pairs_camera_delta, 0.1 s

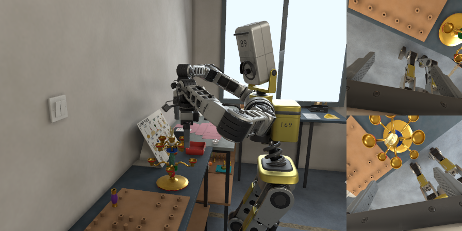R 55 -5 1262, 2 97 24, 64 -19 74, 110. L 56 95 1045, 1 97 23, 8 -23 97, 110. Base. Camera 674, -1 -97 -24

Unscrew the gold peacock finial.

R: position x=-16 y=+33 z=-3 rotation rx=+0.1 ry=+6.8 rz=+1.7 | L: position x=+0 y=+0 z=+0 | base forward=+0 left=+0 turn_left=+0.0
